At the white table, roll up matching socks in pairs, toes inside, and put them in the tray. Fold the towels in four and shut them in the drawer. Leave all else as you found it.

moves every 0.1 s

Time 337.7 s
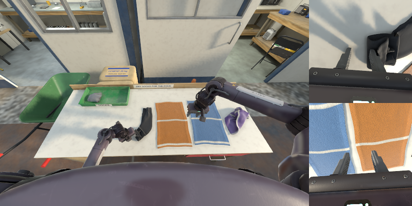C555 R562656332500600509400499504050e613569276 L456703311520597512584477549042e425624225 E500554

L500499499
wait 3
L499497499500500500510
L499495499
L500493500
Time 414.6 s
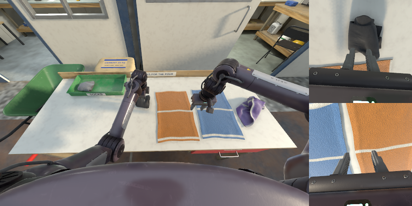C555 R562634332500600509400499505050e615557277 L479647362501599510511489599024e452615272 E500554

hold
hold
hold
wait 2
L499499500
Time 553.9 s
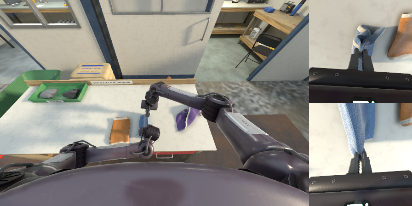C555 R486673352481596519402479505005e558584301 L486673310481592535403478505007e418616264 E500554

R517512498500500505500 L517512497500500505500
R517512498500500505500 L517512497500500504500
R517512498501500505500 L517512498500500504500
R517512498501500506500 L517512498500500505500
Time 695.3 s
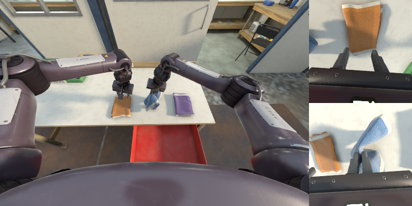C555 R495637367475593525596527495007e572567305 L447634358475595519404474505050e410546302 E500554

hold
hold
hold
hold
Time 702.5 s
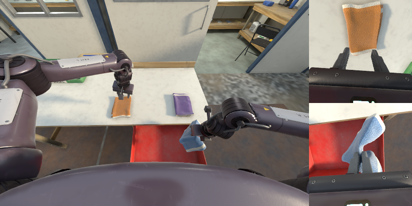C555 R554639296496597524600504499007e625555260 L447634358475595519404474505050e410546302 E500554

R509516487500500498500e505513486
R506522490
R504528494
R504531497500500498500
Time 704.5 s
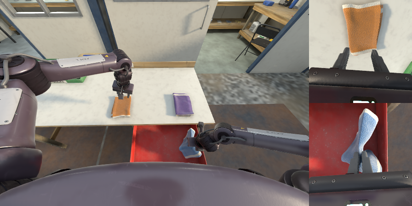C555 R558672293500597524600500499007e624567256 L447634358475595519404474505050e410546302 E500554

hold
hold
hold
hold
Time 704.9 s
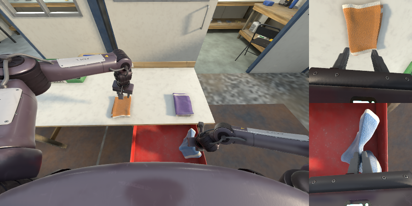C555 R558672293500597524600500499007e624567256 L447634358475595519404474505050e410546302 E500554

hold
hold
hold
hold
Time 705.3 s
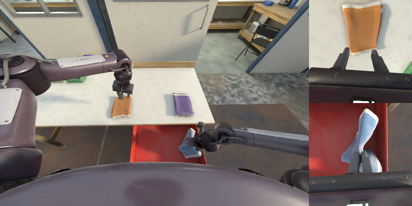C555 R558672293500597524600500499007e624567256 L447634358475595519404474505050e410546302 E500554

hold
hold
hold
hold
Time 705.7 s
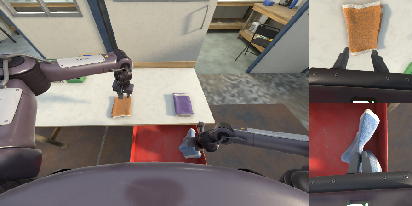C555 R558672293500597524600500499007e624567256 L447634358475595519404474505050e410546302 E500554

R498502499501500498500
R497505499500500495500
R495509499500500492500e487514528
R493512499500500490500
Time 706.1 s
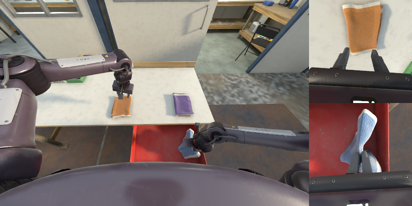C555 R556675293508597524600492499007e621571262 L447634358475595519404474505050e410546302 E500554

R491514499500499488500
R490514499500500488500
R489512499501500489500
R488510498500500489500
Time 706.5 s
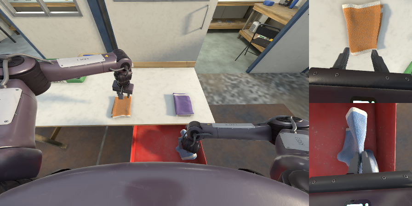C555 R552681293524594525597476500006e607583276 L447634358475595519404474505050e410546302 E500554

R485509498500500490500e455524529
R482507498500500492500e444501545
R484506499500500491500e434484553
R486505501500500490500e431482543
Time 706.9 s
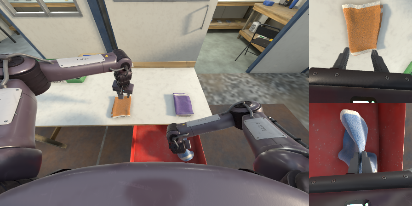C555 R545684292536590525593463501006e584585293 L447634358475595519404474505050e410546302 E500554

R486505500500501491500e436487528
R486505498500501492500e444491517
R489503498500500494500e459496508
R493502499500500496500e475497504
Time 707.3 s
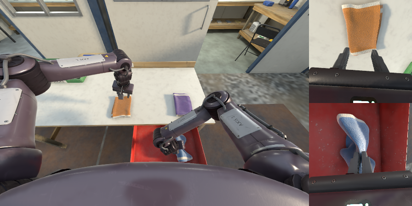C555 R540686293545586525589454500006e560582302 L447634358475595519404474505050e410546302 E500554

Re488498502
hold
hold
hold
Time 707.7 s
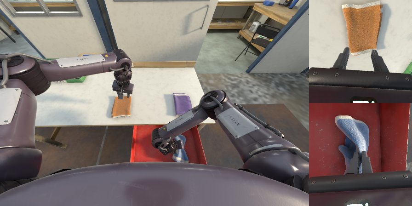C555 R540686293546586524588453500006e557581302 L447634358475595519404474505050e410546302 E500554

hold
hold
hold
hold
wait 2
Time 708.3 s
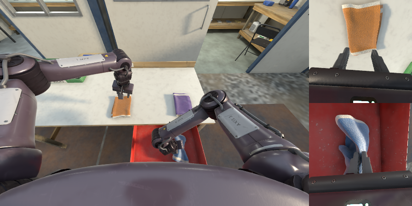C555 R540686293545586524588453500006e557581302 L447634358475595519404474505050e410546302 E500554

R497500498500500499500
R494501498e488498501
R490502499500500499500e479494502
R486502500e475494501
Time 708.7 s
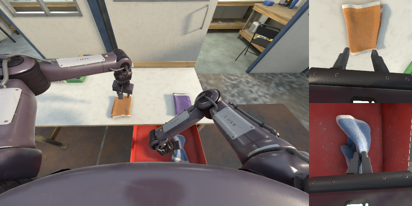C555 R536687293546585524588452500006e552580303 L447634358475595519404474505050e410546302 E500554

R483503499500500498500e472498498
R482504499e475502496
R482505498500500498500
R483505499
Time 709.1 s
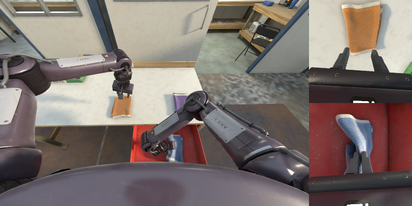C555 R528690292549584524586450500006e541581301 L447634358475595519404474505050e410546302 E500554

R483507499
R484508499
R485508499
R486508499
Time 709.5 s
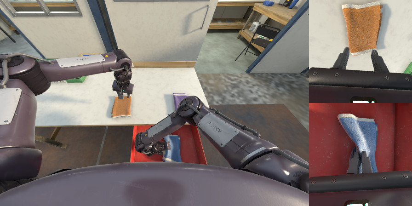C555 R521693293549584524586450500006e535584298 L447634358475595519404474505050e410546302 E500554

R490506499e495508494
R495503499
R498501499
hold
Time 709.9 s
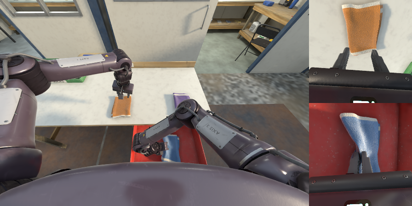C555 R518695292549584524586450500006e533587296 L448634358475595519404474505050e410546302 E500554

hold
hold
hold
hold
R502500500
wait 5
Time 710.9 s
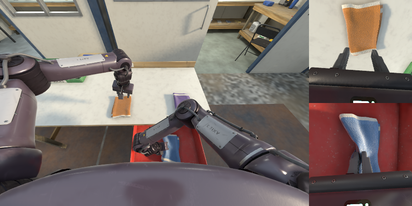C555 R519695293549584524587450500006e533587296 L447634358475595519404474505050e410546302 E500554

R498501499500500501500
R495503499500500502500
R491505499501501503500
R488506499501501505500
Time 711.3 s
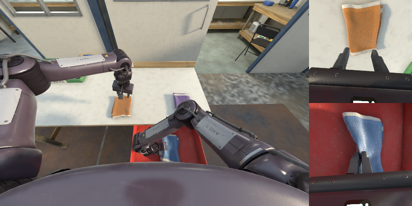C555 R515697293546586524588453499006e533587296 L447634358475595519404474505050e410546302 E500554

R486507499500500506500
R487508500500500505500e503506497
R488510500500500503500e504512493
R490511499500500502500e502515491
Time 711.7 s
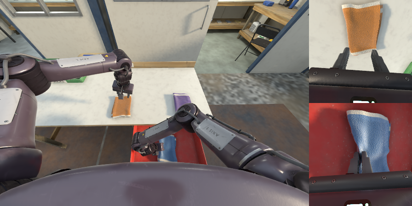C555 R509701293540588524591459499006e533591294 L448634358475595519404474505050e410546302 E500554

R491512499e501515490
R492511499e500514490
R494509499e500511491
R496506499e500507494
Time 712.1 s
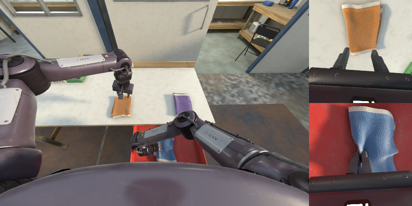C555 R506705293540588524591459499006e533597289 L448634358475595519404474505050e410546302 E500554

R498503499e500503498
Re501501500
hold
hold
R501499499500500501518
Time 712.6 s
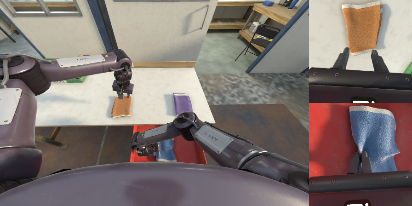C555 R506706293540588524591459499006e533597289 L448634358475595519404474505050e410546302 E500554

R501498499
hold
hold
hold
hold
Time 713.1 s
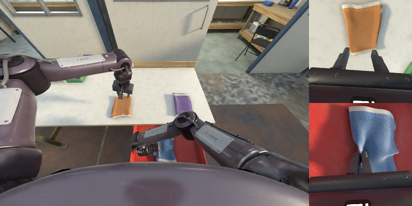C555 R506705293540588524591459499006e533597289 L448634358475595519404474505050e410546302 E500554

hold
hold
hold
hold
hold
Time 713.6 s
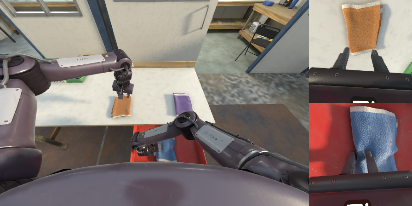C555 R506705293540589524591459499024e534597289 L448634358475595519404474505050e410546302 E500554

R500497499500500501500
R498494499500500503500
R496491500500500506500
R495488500500500508500
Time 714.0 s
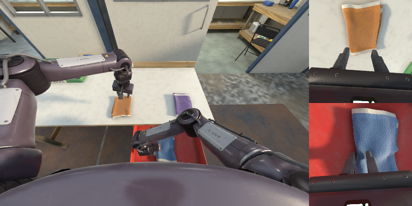C555 R504702293534591524594465500024e536595291 L448634358475595519404474505050e410546302 E500554

R496485499500500508500
R497482499500500509500
R500477499500500510500
R503473499500500511500
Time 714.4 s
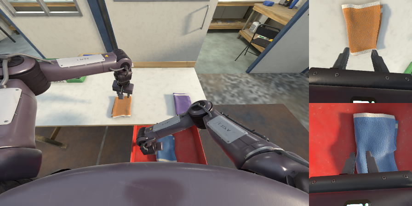C555 R503694293520595524598479500024e546590297 L448634358475595519404474505050e410546302 E500554

R506471499500500511500
R509470500500500510500
R513470501500501509500
R517471502500502509500
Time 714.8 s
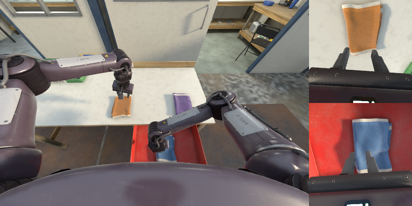C555 R508680293506597524600494499024e563581302 L447634358475595519404474505050e410546302 E500554

R523472504500504509500
R528472506500505508500
R531472507500505507500e553472489
R531472507499505507500e554470483
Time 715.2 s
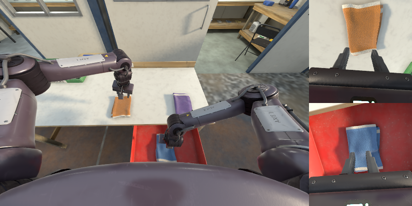C555 R520668296496597524599506491024e585570299 L447634358475595519404474505050e410546302 E500554

R530473508499505508500e555471474
R530474508500506507500
R528476510500508506500
R525480512499509506500
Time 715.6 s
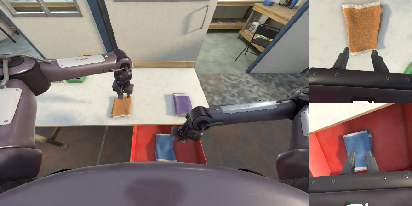C555 R532657301488596524597517481024e607559286 L447634358475595519404474505050e410546302 E500554

R522486515498512505500
R519490518498514504500
R517492520498515504500
R517493520498516504500
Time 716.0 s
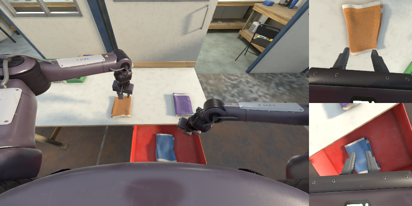C555 R541653309486596524589523460024e616555276 L447634358475595519404474505050e410546302 E500554

R517494519498516504500
R517493519498515504500
R516493518498515503500
R516493519498516503500
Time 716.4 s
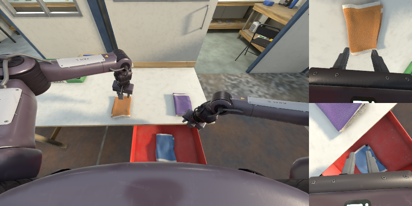C555 R548650318487596524575526440024e619554271 L447634358475595519404474505050e410546302 E500554

R515493518498515504500
R514494517498513503500
R511495512499510502500
R506496507500506502500
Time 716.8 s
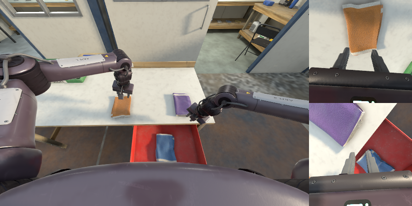C555 R554648324486596524562527427024e620553269 L447634358475595519404474505050e410546302 E500554

R502498503500503501500
hold
hold
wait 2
R499499498
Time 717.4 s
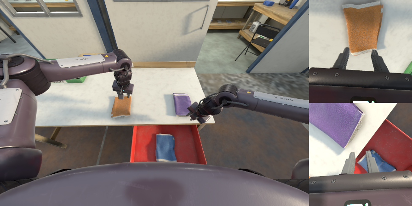C555 R554648325486596524561528426024e621553268 L447634358475595519404474505050e410546302 E500554

R498499498
hold
hold
hold
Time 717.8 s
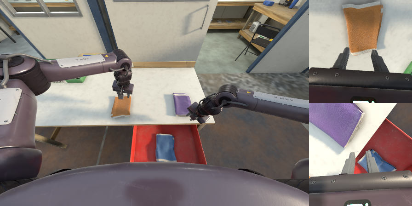C555 R554648325486596524561528426024e621553269 L447634358475595519404474505050e410546302 E500554

B502503500
B509510500
B518521500
B526531500
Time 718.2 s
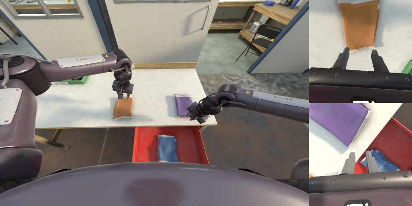C554 R553648326486596525561528426024e620553269 L446633359475595519404473505050e409546302 E500554

B533538500
B538543501
B539545501
B537543500
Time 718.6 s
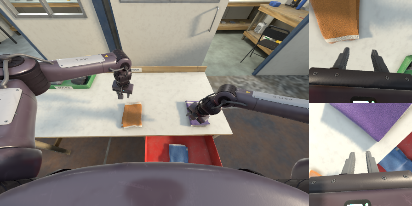C555 R554648325486596524561527426024e623553266 L447635358475595518404474505050e413546299 E500554

B534539500
L502497496 B528532500
B520523500
B511512500
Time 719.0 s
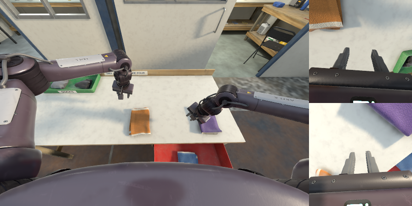C555 R555648324487596524561527426024e623553266 L448634357476595519403474505050e412546300 E500554

hold
hold
hold
hold
